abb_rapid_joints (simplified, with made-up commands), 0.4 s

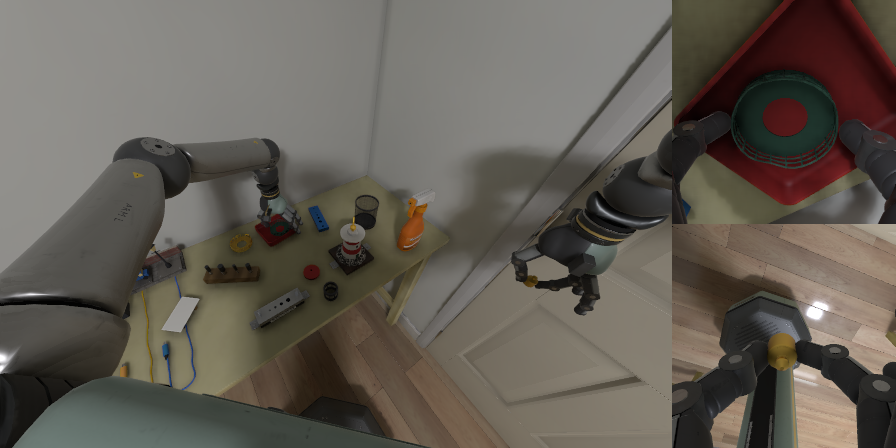R joints -25 130 27 124 -65 27 -100, 433 -339 234, 0 0 -100, -37 -93 0, 13, tips 0 -17 145, 23 78 146, 0 13 145, -23 77 145. L joints 95 26 -126 53 -64 23 36, 670 327 28, 0 1 -100, -8 100 1, 73, tips 0 47 145, 23 -78 145, 0 -43 147, -23 -78 145. Torso joints 801. Base. Head 10 46. Camera 135 13 640, 68 12 -72, 17 -98 0
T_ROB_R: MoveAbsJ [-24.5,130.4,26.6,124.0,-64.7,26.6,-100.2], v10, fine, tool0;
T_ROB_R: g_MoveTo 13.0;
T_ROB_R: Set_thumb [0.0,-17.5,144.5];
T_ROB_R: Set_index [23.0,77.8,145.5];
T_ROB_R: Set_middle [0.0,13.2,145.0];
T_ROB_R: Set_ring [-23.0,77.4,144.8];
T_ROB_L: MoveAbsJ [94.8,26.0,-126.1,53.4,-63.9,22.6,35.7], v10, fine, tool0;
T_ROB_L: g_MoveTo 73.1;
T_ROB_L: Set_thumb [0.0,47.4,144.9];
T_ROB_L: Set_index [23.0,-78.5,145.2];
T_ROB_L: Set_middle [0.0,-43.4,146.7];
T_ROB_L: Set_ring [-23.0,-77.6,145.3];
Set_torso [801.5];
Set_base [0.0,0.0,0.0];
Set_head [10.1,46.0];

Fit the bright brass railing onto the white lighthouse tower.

T_ROB_R: g_MoveTo 0.0;
T_ROB_R: Set_thumb [0.0,-2.0,138.2];
T_ROB_R: Set_index [23.0,78.4,144.7];
T_ROB_R: Set_middle [0.0,-10.9,132.9];
T_ROB_R: Set_ring [-23.0,77.4,144.7];
T_ROB_L: MoveAbsJ [97.8,27.3,-125.6,55.9,-66.3,22.7,34.9], v80, fine, tool0;
T_ROB_L: g_MoveTo 82.4;
T_ROB_L: Set_thumb [0.0,52.6,144.9];
T_ROB_L: Set_index [23.0,-94.0,136.5];
T_ROB_L: Set_middle [0.0,-49.4,146.7];
T_ROB_L: Set_ring [-23.0,-91.6,137.5];
Set_base [-0.1,0.1,0.0];
Set_head [10.0,46.0];
